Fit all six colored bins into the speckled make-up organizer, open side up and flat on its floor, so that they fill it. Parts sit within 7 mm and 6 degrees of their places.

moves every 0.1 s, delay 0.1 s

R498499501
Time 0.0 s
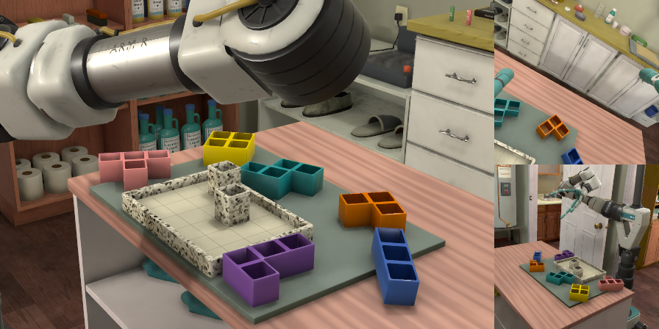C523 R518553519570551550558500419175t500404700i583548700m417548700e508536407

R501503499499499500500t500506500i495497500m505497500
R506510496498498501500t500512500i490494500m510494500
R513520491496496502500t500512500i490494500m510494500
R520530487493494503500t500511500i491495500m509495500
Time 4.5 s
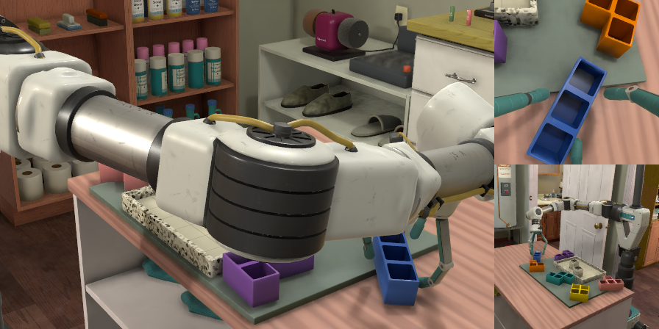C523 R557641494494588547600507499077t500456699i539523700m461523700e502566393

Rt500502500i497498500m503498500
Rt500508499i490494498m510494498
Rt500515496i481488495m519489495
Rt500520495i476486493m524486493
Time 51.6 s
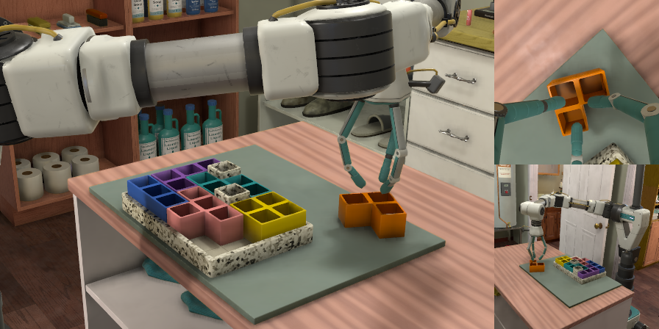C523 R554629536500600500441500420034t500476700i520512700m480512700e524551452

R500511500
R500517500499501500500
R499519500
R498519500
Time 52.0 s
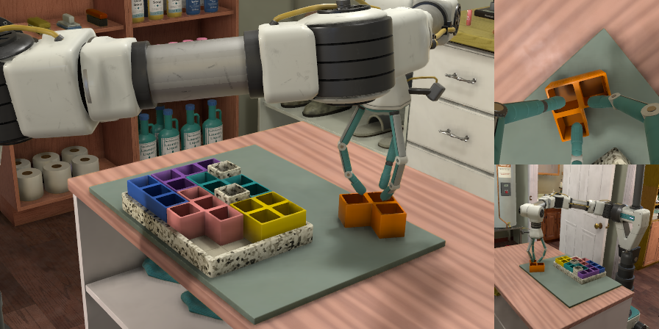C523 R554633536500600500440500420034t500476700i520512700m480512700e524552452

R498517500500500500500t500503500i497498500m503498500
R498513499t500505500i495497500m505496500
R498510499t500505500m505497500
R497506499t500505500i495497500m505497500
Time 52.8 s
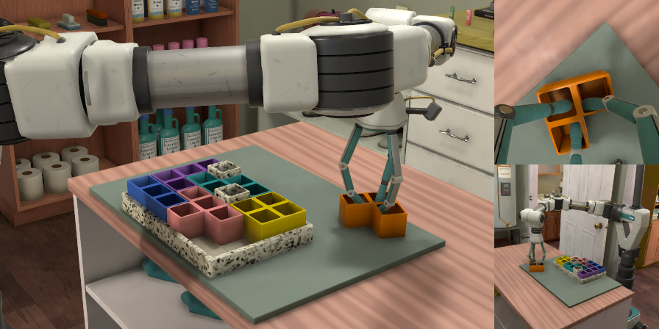C523 R553640536500600500440500420016t500487700i514506700m487506701e525556452

Rt500505500
Rt500505500
Rt500505500
Rt500505500i499501500
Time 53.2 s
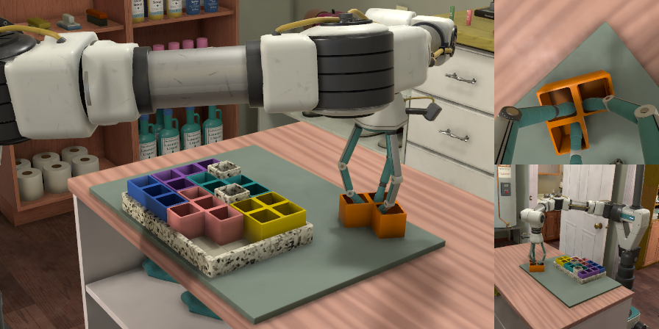C523 R553640536500600500440500420013t500492700i514507700m487507700e525556452

R499494500500499500500t500508496i488493496m513493495
R498487500501498499500t500516492i476486490m525486489
R498479500502495497500t500522488i468481484m533481483
R496475499503489495500t500522490i470483485
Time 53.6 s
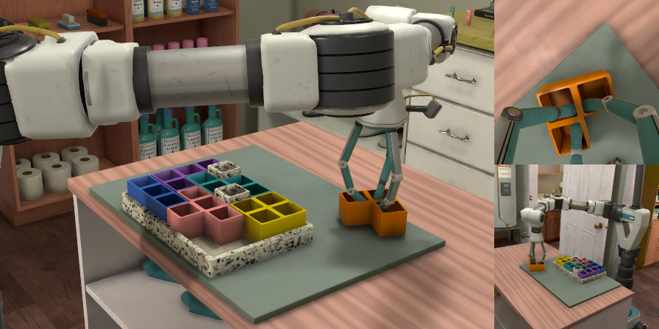C523 R553638536500600500441500419008t500496698i512506699m489506699e525556451

R494473498503484493500t500521490i470484485m531482484
R492474497504480491500t500520491
R490474496504479491500
R488476495503478490500
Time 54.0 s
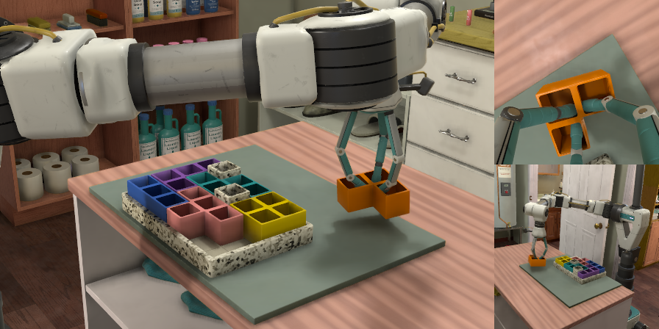C523 R552630535508600505457508410007t500496698i512506699m489506699e524552446

R487478495502477490500
R486482495501477490500
R485483494501477490500e495493479
R484485494500477490500e495494478
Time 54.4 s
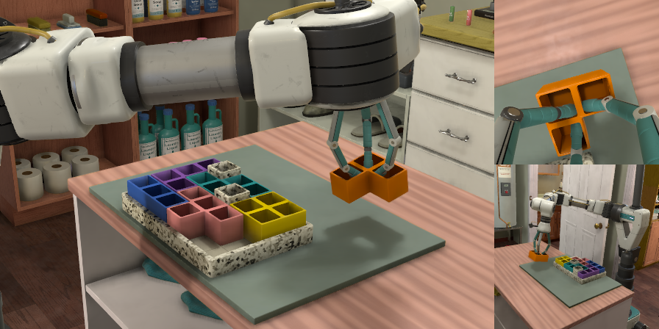C523 R550624534516598510479513403007t500496698i512506699m489506699e523549439

R483486493500477491500e494493479
R483488493498477492500
R483488493497476492500
R481491493496476492500
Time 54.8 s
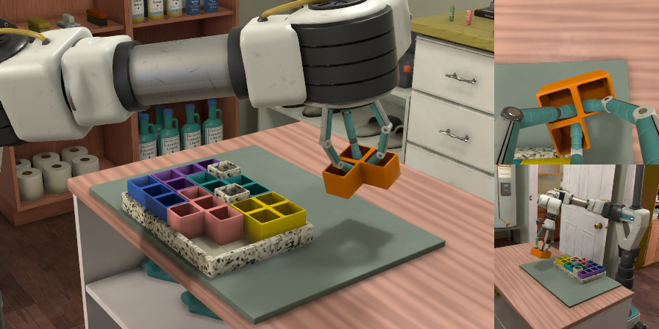C523 R545620532524596515507514401007t500496698i512506699m489506699e521546432

R482492494496476493500
R482493494495477493500
R483493494495477494500
R483494493494477494500
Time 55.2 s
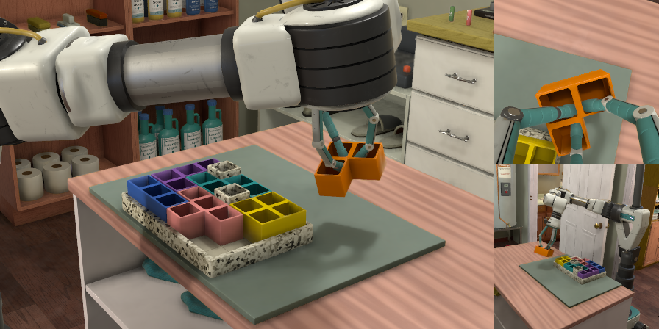C523 R540617530527595518535508407007t500496698i512506699m489506699e519546428

R483494493494476495500
R483495494493476495500t500519492i469485485
R483495494493476496500
R484496494493477496500
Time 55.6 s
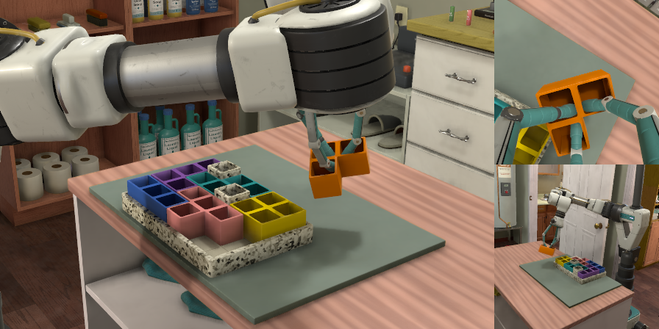C523 R534616528528594519561498421007t500496698i511506699m489506699e518545426

R484496494493477496500e497498493
R484496494493477497500e497498493
R483497494492476497500e497496493
R484498494492476498500
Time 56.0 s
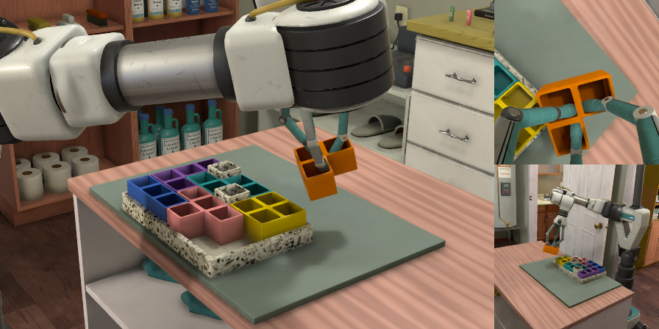C523 R529615526527594519580489441007t500496698i511506699m489506699e518544424

R484498495492476498500
R485497495492477498500
R484497494492477499500
R484498494492477499500
